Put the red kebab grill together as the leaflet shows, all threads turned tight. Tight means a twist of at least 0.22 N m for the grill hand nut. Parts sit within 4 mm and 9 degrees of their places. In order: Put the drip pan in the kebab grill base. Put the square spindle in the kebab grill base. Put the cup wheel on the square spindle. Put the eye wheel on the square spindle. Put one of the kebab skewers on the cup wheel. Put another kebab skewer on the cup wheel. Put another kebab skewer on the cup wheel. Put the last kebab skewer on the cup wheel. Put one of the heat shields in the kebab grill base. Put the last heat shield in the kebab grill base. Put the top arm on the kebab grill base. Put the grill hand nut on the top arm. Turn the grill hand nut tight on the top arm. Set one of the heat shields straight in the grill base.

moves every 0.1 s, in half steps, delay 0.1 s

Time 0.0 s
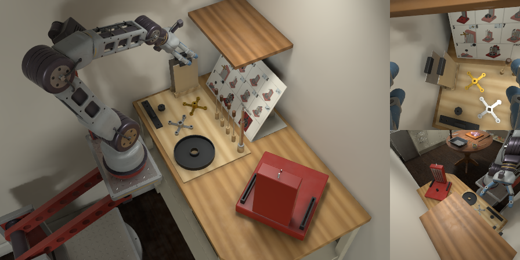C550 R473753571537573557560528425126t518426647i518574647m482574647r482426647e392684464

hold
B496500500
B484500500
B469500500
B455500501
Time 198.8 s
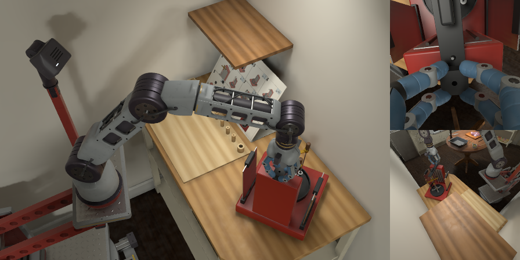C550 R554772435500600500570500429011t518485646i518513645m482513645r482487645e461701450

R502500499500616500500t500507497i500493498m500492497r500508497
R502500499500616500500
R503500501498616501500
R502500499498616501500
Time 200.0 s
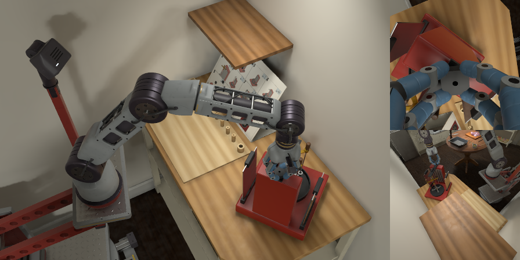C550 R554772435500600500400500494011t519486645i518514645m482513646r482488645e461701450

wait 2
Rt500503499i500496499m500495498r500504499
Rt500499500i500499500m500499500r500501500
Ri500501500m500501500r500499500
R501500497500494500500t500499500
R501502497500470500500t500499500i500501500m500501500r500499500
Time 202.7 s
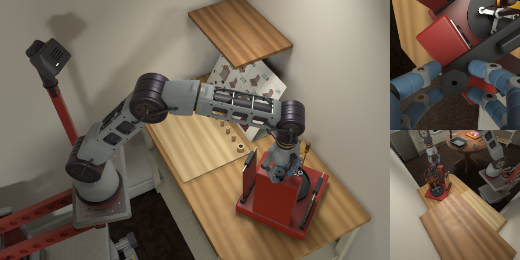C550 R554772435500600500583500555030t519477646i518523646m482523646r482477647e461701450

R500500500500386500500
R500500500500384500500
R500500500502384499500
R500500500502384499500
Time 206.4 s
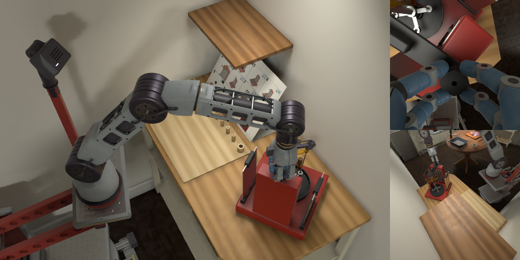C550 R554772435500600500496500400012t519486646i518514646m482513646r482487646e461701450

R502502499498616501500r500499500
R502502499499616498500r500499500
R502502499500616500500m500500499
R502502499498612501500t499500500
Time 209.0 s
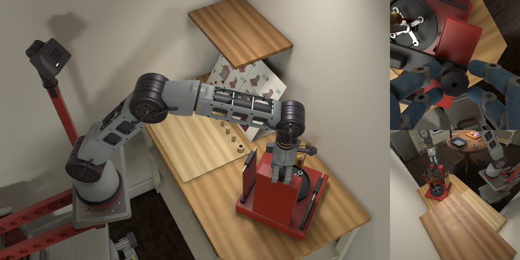C550 R555773435500600500508500400030t519477646i518523647m482523647r482477647e461701450

R500500500502386499500
R500500500502386499500
R500500500500384500500
R500500500500384500500
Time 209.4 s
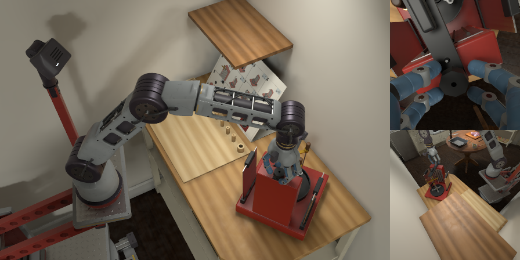C550 R554773435500600500579500438030t519477646i518523647m482523647r482477647e461701450

R500500500500384500500
R500500500502384499500
R500500500502384499500
R500500500500384500500
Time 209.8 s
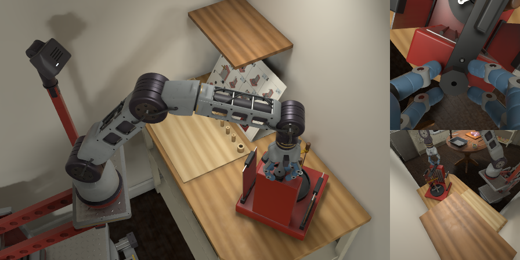C550 R554773435500600500600500507030t519477646i518523647m482523647r482477647e461701450

R500500500500384500500
R500500500500384500500
R500500500500386500500
R500500500500386500500
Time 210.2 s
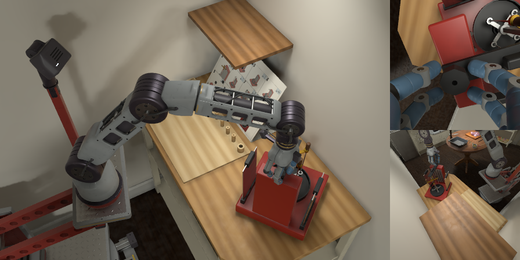C550 R554773435500600500554500584030t519477646i518523647m482523647r482477647e461701450

R500500500500384500500
R500500500502384499500
R500500500502384499500
R500500500500388500500
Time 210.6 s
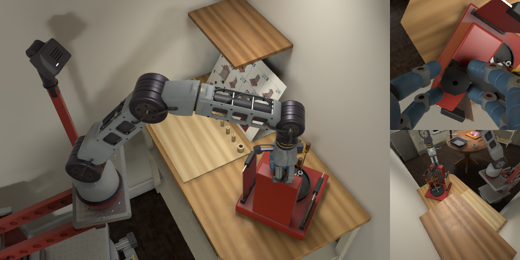C550 R554773435500600500474500597030t519477646i518523647m482523647r482477647e461701450

R500500500500402500500
R500500500500424500500
R500500500500456500500
hold
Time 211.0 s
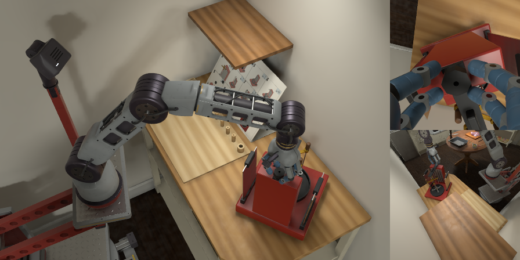C550 R554773435500600500428500570030t519477646i518523647m482523647r482477647e461701450

hold
hold
Rt500503500i500497500m500496500r500504500
Rt500504500i500495500m500494500r500505500
Rt500504500r500505500
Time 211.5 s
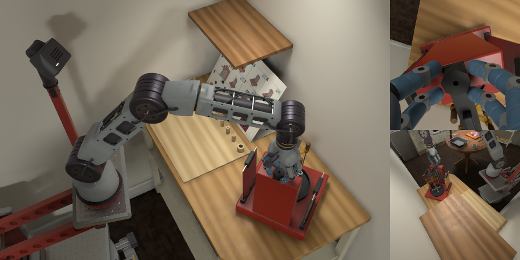C550 R554773435500600500427500568026t519479646i518521647m482520647r482480647e461701450

R500500500500506500500t500504500i500495500m500495500r500505500
R500500500500530500500t500504500i500496500r500504500
R500500500500556500500t500502499i500495498m500495498r500505498
R500500500500584500500t500507497i500487495m500487494r500512495
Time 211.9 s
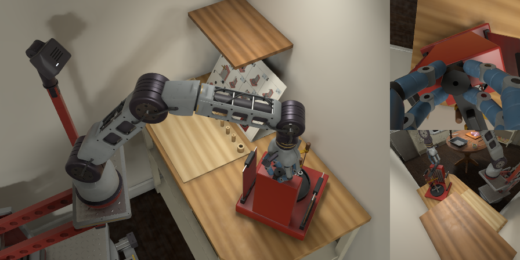C550 R554773435500600500437500578018t519483646i518517647m482516647r482484647e461701450

R500500500500604500500t500511495i500481491m500481491r500518491
R499500498498614501500t500512495i500481491m500481491r500519491
R501498497498616501500
R500498500500616500500
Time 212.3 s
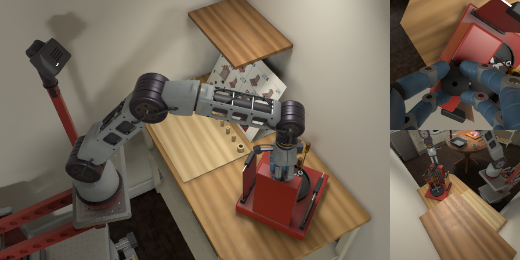C550 R554773435500600500516500599010t519487644i518513645m482511645r482488645e461701450

R500498500500616500500t499509496r500517492
R500498500500616500500i500483493m500484493
R500498500500616500500i500484493
R500498500500616500500
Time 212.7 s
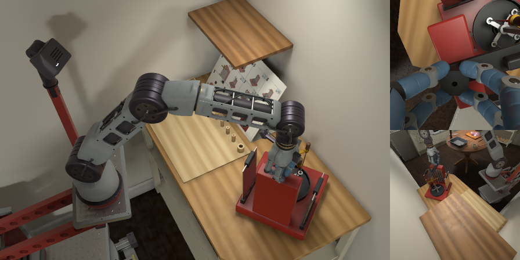C550 R554773435500600500584500554010t519487645i518513645m482511645r482488645e461701450

R500498500500616500500r500516493
R500498500498616501500
R500498500500616500500
R502498499500616500500
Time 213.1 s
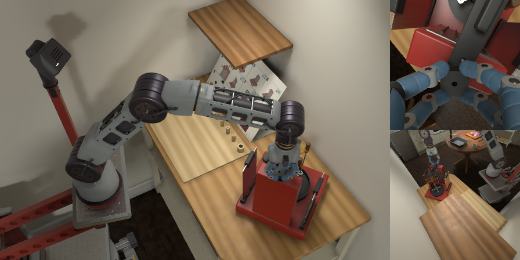C550 R554773435500600499599500485010t519487645i518513645m482511645r482488645e461701450

R502498499500616500500t500508497i500486494m500485494r500516493
R501498502500616500500
R501498502500616500500m500486494r500516493
R503498501500616500500i500487494m500487494r500515493
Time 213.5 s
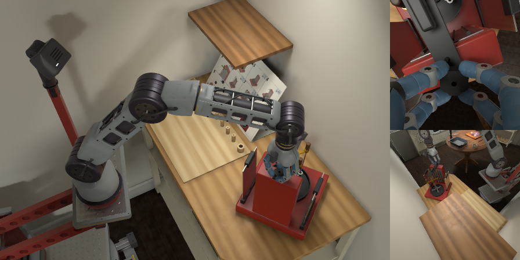C550 R554773435500600500546500411010t519486645i518513645m482511645r482487645e461701450

R503498501500616500500
R503498501500616500500t499507497i500488495
R503498501500616500500
R503498501498616501500m500488494r500514494
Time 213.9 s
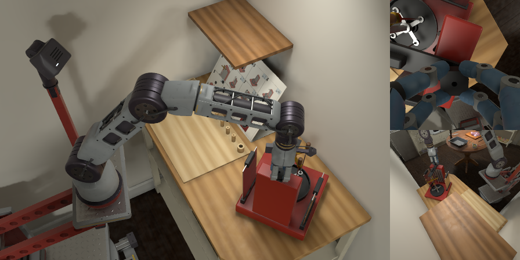C550 R554773435500600500465500406010t519486645i518513645m482511645r482487645e461701450

R504498499498616501500i500488495
R504500499500616500500
R504500499500612500500m500487494
R502498499500596500500
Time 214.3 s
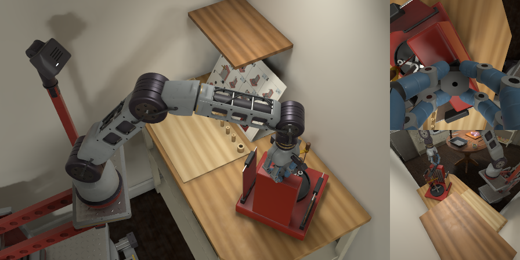C550 R554773435500600500408500462010t519487645i518513645m482512645r482488645e461701450

R502498499498576501500i500487494m500485494r500514493
R502498499500544500500
R502498499500516500500
hold
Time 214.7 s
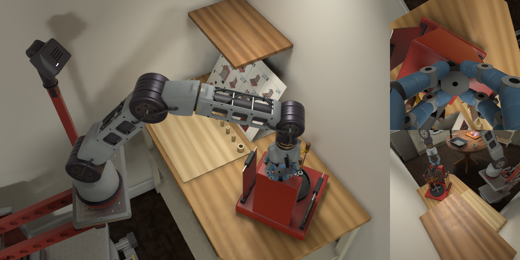C550 R554773435500600500400500496010t519487645i518513645m482512645r482488645e461701450

hold
Rt500505498i500489496m500488495r500511495
Rt500502500i500496499m500496499r500504499
Rt500499500i500501500m500501500r500499500
R501500497500494500500
R501500497500470500500t500499500
R501500497500444500500t500499500i500500499m500500499r500499500
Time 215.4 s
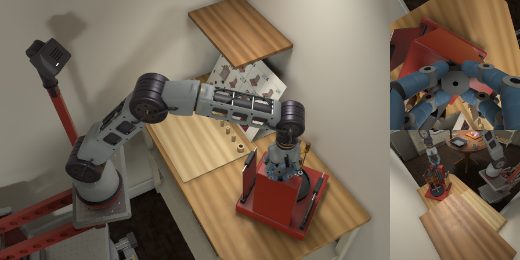C550 R554773435500600500400500493014t519486645i518516646m482514646r482486645e461701450

R499500498499414498500t500496500i500502500m500502500r500498500
R499500498499394498500t500494500i500505500m500507500r500493500
R500500500500384500500t500494501i500506501m500509501r500492501
R502502499500384500500m500509501r500492501
